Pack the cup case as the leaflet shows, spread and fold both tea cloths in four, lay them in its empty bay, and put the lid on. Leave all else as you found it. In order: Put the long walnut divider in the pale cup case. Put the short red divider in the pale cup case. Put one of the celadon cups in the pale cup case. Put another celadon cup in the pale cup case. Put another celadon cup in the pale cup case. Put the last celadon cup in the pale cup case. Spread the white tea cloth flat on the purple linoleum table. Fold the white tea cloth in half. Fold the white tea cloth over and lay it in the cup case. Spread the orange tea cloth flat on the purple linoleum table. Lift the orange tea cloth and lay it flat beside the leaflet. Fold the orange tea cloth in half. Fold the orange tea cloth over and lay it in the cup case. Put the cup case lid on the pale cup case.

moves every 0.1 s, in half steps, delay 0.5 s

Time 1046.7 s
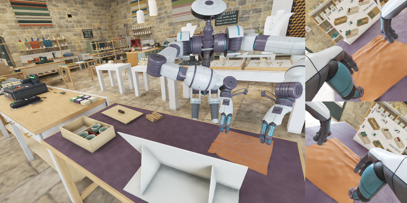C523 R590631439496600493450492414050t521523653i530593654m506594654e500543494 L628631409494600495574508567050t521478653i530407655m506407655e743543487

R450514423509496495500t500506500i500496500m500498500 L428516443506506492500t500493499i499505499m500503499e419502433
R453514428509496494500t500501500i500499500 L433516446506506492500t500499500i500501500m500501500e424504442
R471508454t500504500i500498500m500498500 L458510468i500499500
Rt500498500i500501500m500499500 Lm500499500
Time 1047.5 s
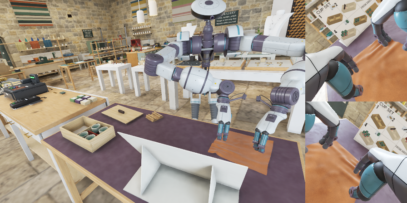C523 R581634425500600500452499412045t522526653i530590654m506592654e497541496 L614634399499600500577501563043t521473653i530411654m506409654e728543475

R497504497 L497504497
R498504499 L499504498
L500502500
R500502500
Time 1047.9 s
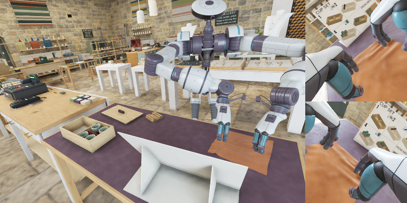C523 R581634425500600499453499412045t521525653i530591654m506591654e496542497 L614634399499600499577501564046t521475653i530409655m506409654e726543474

hold
hold
R500520500 L500522500
R500538500 L500538500
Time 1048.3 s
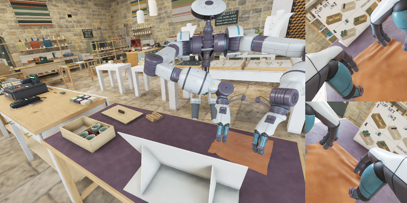C523 R581635424500600499453499412046t521525653i530591654m506591654e496542497 L614635398499600499577501564046t521475653i530409655m506409654e726544474

R500542500 L500542500
R499526498500500500500e506508498 L499524496
Re505498496
L502512501
R500508500
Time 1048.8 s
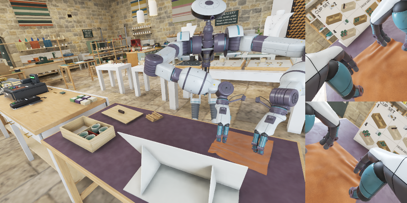C523 R581636424500600499453499412046t521525653i530591654m506591654e496543497 L614636398499600499577501564046t521475653i530409655m506409654e725544474

hold
Rt500498501
L502510499
Rt500500501i500499500m500499500 L502508499t500498500i500502500m500501500
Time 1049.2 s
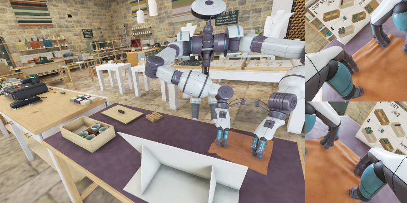C523 R581641424500600499453500412046t521525653i530591654m506591654e497545497 L613640398499600499577501564047t521476653i530409655m506409654e724547473

Rt500503500i500496500m500495500 Lt500495500i500505500m500505500
Rt500504500
R498508499t500505500i500496500m500495500 Li500505500m500505500
Ri500496500m500495500 Lt500495500i500505500m500505500
Rt501505500i500496500m500495500 Lt500495500i500505500
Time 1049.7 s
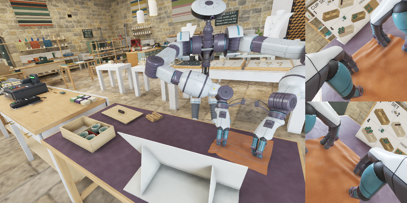C523 R581641424500600500453500412044t521526653i530591654m506591654e497546497 L614641398500600499577501564046t521475653i530409655m506409654e724547473

Rt501506500i500496500m500495500 Lt500495500i500505500m500505500
Ri500496500m500495500 Lt501494500i500505500m500505500
Rt500507499i500496500m500495500 Lt501493500i500505500
Rt500508499i500496500m500495500 Li500506500m500505500
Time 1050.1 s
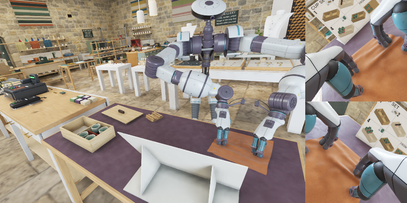C523 R581641425501600500453500412038t521528653i530586654m506585654e497546497 L614640398500600499577501564039t521473653i530414655m506414654e724547473

Rt500508499i500496500m500495500 Lt500493499i500506500m500505500
Ri500496500m500495500 Lt500492499i500506500m500505500
Rt501507500i500496500m500495500 Li500506500m500505500
Rt501507500i500495500m500495500 Li500506500m500505500
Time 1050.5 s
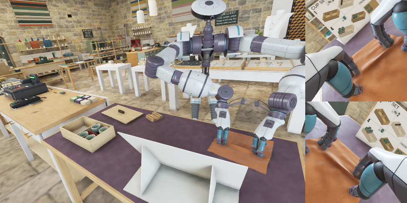C523 R581641425501600500453500412031t521529654i530581654m506579654e497546497 L614640398500600499577501564029t521470654i530421655m506420654e724547473

Rt500508499i500495500m500495500 Lt501495500i500506500m500505500
Rt500509499i500495500m500495500 Lt501494500i500507500m500505500
Rt500509499i500495500m500495500 Li500507499m500505500
Ri500495500m500495500 Lt500493500i500506499m500505500
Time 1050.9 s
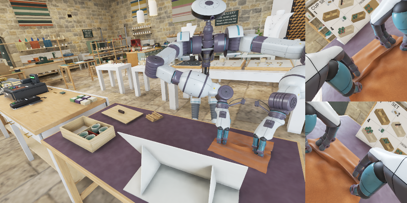C523 R581641425501600500453500412022t521532654i530576654m506573654e497546497 L614640398500600499577501564017t521464653i530428655m506426654e724547473

Rt501508499i500495500m500495500 Lt500493500m500505500
Rt501508500i500495500m500495500 Lt500492500m500505500
Rt500508500i500494500 Lt500491499m500504500
Rt500508499i500495499 Lt500490499
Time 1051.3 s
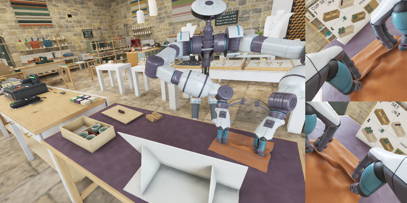C523 R581641424501600500453500412013t521536654i530571655m506568655e497546497 L614640398499600499577501564009t521461654i530433656m506431655e724547473

Rt500511498 Lt500489498
Rt500511499 Lt501485495i499509497m500504498
Lt503475491i499516494m500507496
Rt500509499 Lt504467487i498522491m501510495
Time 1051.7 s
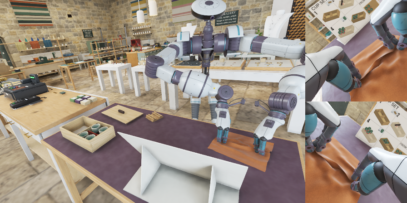C523 R581641424500600500453500412002t521541654i530565655m506561655e497546497 L614640398499600499577501564000t521457655i530438655m506438655e724547473

Rt501511497i500497499m500498499 Lt504467487m501508495
Rt502521493i499490496m501495497 Lm501507496
Rt503530488i499483493m501492495
Rt504530487i499481492m501492495
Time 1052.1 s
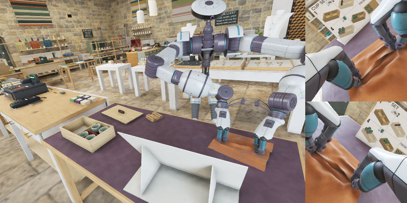C523 R581640424500600500453500412000t521546655i530562654m506560655e497546497 L614640398499600499577501564000t521454655i530437655m506440655e724547473

hold
Rt504527488
R498506499 L501508498
R498496499 L501496498
